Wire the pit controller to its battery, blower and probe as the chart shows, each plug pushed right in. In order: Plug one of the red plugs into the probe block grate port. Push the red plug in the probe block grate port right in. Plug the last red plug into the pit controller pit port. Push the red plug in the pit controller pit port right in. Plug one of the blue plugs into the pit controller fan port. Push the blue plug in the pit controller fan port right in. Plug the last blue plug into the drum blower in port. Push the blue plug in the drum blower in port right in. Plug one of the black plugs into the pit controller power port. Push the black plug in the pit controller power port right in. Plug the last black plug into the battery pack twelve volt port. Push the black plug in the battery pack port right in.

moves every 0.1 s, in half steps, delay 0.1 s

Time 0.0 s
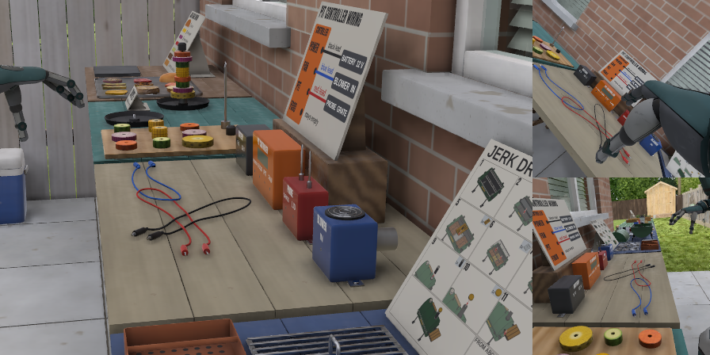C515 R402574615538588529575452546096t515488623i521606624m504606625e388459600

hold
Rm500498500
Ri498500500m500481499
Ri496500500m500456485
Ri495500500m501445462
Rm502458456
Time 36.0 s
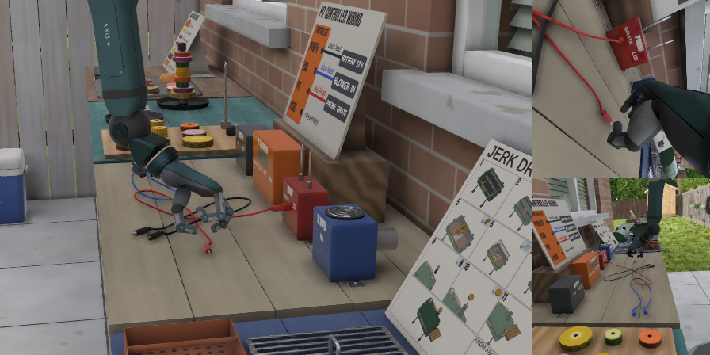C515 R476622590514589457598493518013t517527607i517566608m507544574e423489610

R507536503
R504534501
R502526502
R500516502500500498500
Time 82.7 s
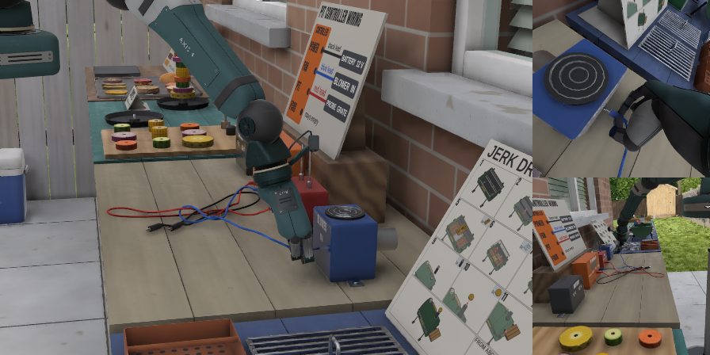C515 R518622568512589545527540413001t519535606i520555608m506545562e441512608

R506500501
R506498501t502510495i501490494m500500501
R507500503500500500500t502512494i501488492
Rt503514493i501486491
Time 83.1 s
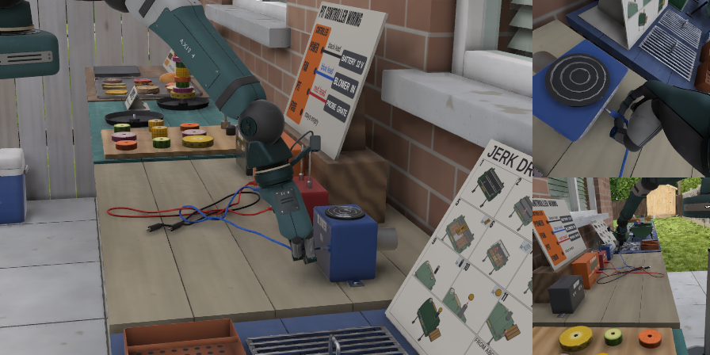C515 R519623568512589545527541413001t518535606i522555609m506545562e441513608

R504498501t503515491i500484488
R504498499500500500500t504517490i502483488
R504498499t504519489i503482487
hold
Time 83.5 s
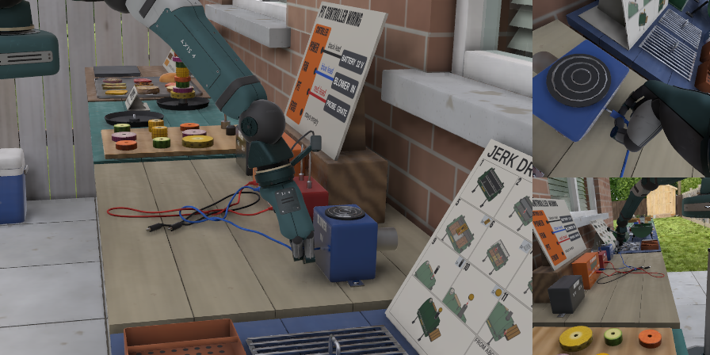C515 R519623568512588545527541413000t518535606i519555608m506545563e441514608

hold
hold
R504500499500504498500
R504500499501508496500
R506498499
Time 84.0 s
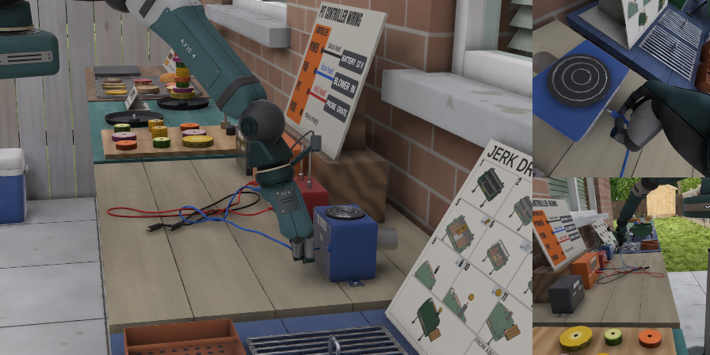C515 R519623569513588545526541412000t517535606i519555608m506545563e441513608

R508498501500502498500
hold
hold
hold
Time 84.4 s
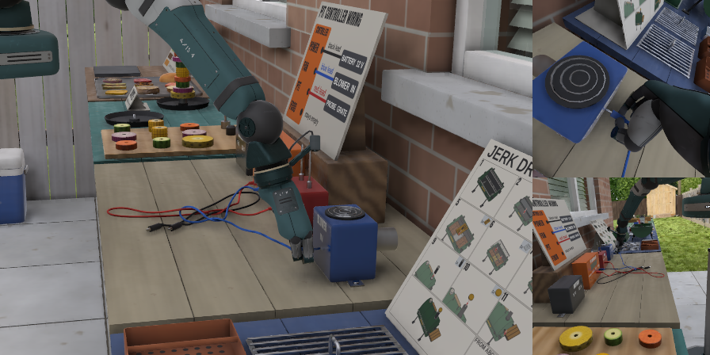C515 R519623569516588545524541412000t517535606i519555608m506545563e441512609

R506496497
R505494493
R505494495
R504492497t506519488
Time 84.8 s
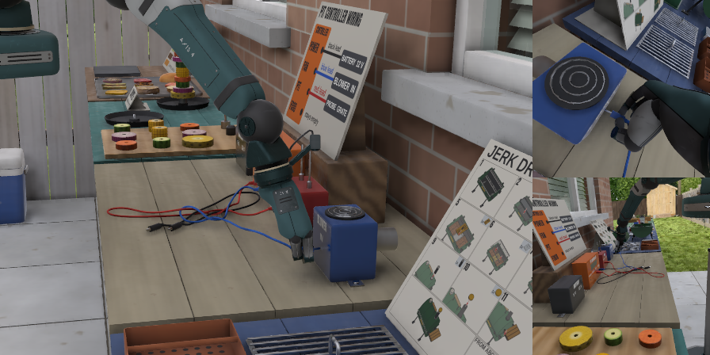C515 R519622568515588545524540412000t517535606i519555608m506545563e441512608

hold
R506492499
R506496499
R506502497
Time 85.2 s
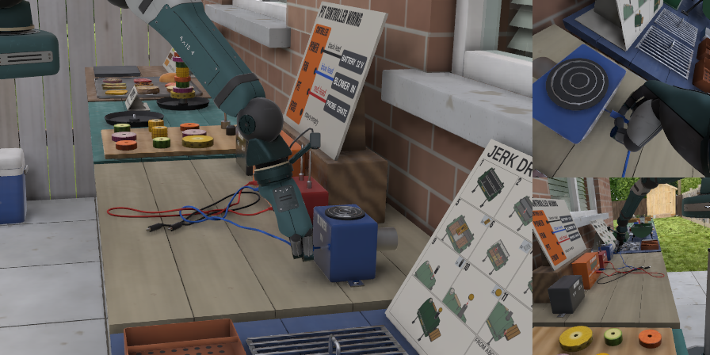C515 R519621568515588545524540412000t518535606i519555608m506545563e441511608

R508506497
hold
R504502499
hold
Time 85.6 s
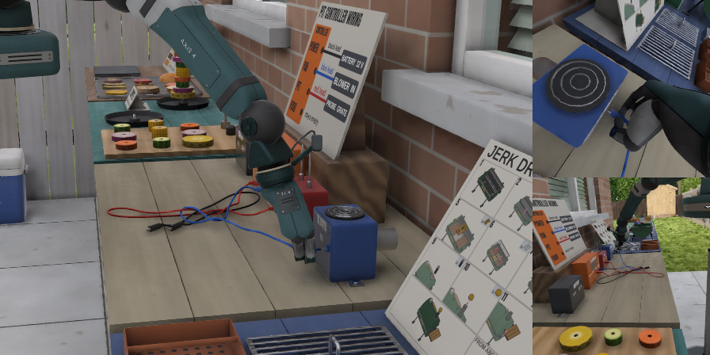C515 R520622568515588545524540412000t519535606i519555608m506545563e441513608

hold
hold
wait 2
R502500502
R501498506
